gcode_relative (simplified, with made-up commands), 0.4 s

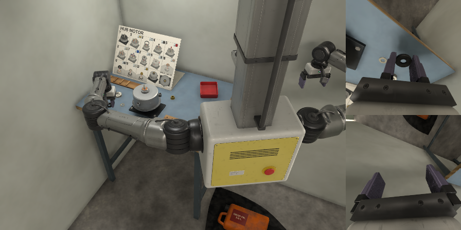R 401 -433 1022, 0 0 -100, 0 100 0, 94. L 561 567 859, 0 -1 -100, 9 100 -1, 32. Base. Camera -668 272 1922, 72 -3 -69, -8 -100 -4

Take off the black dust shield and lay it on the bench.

T2 G91 G1 X0.2 Y8.6 Z-36.5 A0.0 B0.0 C0.0 S0.0
